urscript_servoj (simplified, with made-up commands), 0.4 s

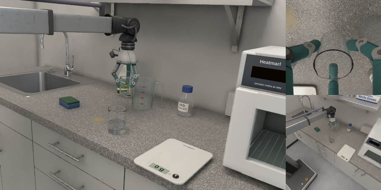R joints -77 229 212 0 -90 16, 254 857 147, -1 0 -100, 50 87 0, 49, tips 0 -32 146, 28 16 146, -29 17 146. Torso joints 823. Camera 951 24 420, -56 78 -29, 80 60 7
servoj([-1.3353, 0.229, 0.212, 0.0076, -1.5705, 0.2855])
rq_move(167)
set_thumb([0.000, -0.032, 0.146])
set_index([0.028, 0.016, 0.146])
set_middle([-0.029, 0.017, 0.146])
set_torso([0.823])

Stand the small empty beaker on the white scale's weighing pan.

servoj([-1.2275, 0.221, 0.204, -0.0020, -1.5752, 0.3445])
rq_move(194)
set_thumb([0.000, -0.020, 0.142])
set_index([0.013, 0.006, 0.140])
set_middle([-0.012, 0.007, 0.140])
